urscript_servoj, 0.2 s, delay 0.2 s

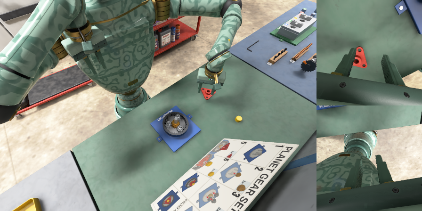R joints 106 32 -54 138 -108 141 50, 242 -136 324, 0 0 -100, 19 -98 0, 27. L joints 93 58 -95 117 115 -100 44, 423 263 97, 0 0 -100, -72 -69 0, 52. Torso joints 339. Base. Camera 703 -162 690, -48 27 -84, 54 84 -4
servoj([1.8454, 0.5524, -0.9379, 2.4092, -1.8803, 2.4668, 0.8697]) # right
rq_move(192) # right
servoj([1.6235, 1.0162, -1.6667, 2.0363, 2.0100, -1.7489, 0.7639]) # left
rq_move(133) # left
set_torso([0.339])
set_base([0.000, 0.000, 0.0000])

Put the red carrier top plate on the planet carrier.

servoj([1.8461, 0.5538, -0.9393, 2.4090, -1.8809, 2.4672, 0.8676]) # right
servoj([1.5594, 1.2161, -1.6495, 2.0938, 1.9482, -1.7174, 0.5279]) # left
set_base([0.000, 0.000, 0.0001])
